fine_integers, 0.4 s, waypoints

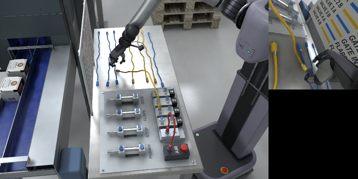R 551 -368 47, 0 -5 -100, 99 14 0, 14, tips 14 21 91, 14 58 92, 5 37 63, -8 34 55. Base. Camera 878 550 893, -29 -62 -73, -91 42 -1
55118,-36760,4703,20337,23516,-522,1350,1378,2097,9059,1435,5763,9187,520,3651,6293,-829,3383,5514,0,0,0

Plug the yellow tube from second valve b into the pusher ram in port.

55189,-36590,3706,19524,24121,-497,1083,1428,2347,8909,1485,5413,9037,520,3651,6143,-830,3384,5459,3,1,0
